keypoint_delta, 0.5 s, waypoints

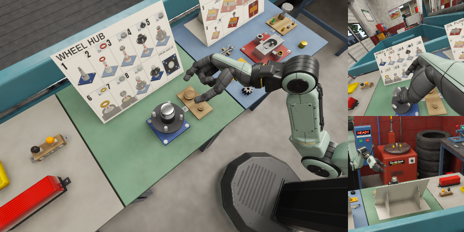R 65 470 295, -76 57 -31, -35 4 94, 41, tips 19 15 149, 19 97 150, 8 53 89, -14 49 80. Camera 709, 1 92 39, 100 -1 0

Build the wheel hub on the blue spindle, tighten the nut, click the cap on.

R512494505502501494498502502t500500499m500500500r500500500
